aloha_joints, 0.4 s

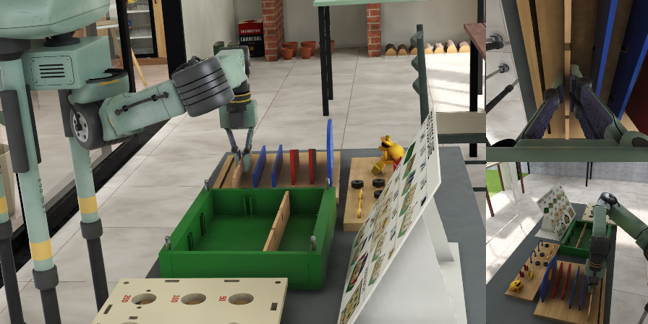R joints 40 107 -79 137 -70 85 4, 497 167 49, 0 0 -100, 100 6 0, 5. Torso joints 563. Base. Camera 876 -1640 611, -20 94 -29, 98 18 -7
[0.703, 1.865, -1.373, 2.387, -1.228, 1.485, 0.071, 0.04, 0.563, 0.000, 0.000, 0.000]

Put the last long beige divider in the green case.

[0.714, 1.898, -1.280, 2.350, -1.138, 1.536, 0.050, 0.00, 0.563, 0.000, 0.000, 0.000]
